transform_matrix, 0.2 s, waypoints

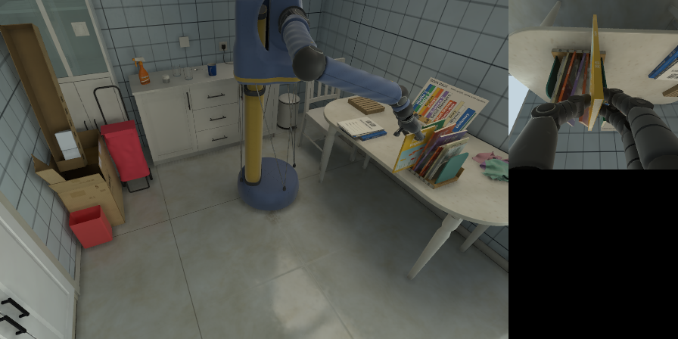R 695 -624 1016, 61 33 -72, -43 90 5, 3, tips 0 -13 176, 15 12 178, -15 12 179. Base. Camera -90 -1807 1754, -2 77 -64, 100 3 1
matrix: -0.667 -0.427 0.610 0.695 -0.278 0.903 0.328 -0.624 -0.691 0.050 -0.721 1.016; gripper: 0.003; thumb: 0.000 -0.013 0.176; index: 0.015 0.012 0.178; middle: -0.015 0.012 0.179
base: 0.000 0.000 0.000

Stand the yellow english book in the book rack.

matrix: -0.661 -0.443 0.606 0.720 -0.280 0.895 0.348 -0.613 -0.696 0.060 -0.715 1.016; gripper: 0.000; thumb: 0.000 0.007 0.166; index: 0.015 -0.004 0.171; middle: -0.015 -0.008 0.170
base: 0.000 0.000 -0.001
